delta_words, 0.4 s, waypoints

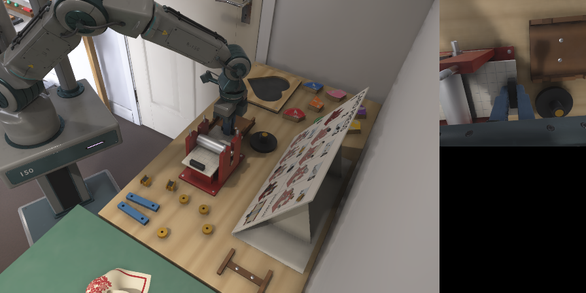R 49 661 720, -1 100 0, 52 0 86, 11. Base. Camera 753, 2 71 70, 100 -3 0

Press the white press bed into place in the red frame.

R left 2 down 1 near 3 tipaway 0 close 11 B500500500
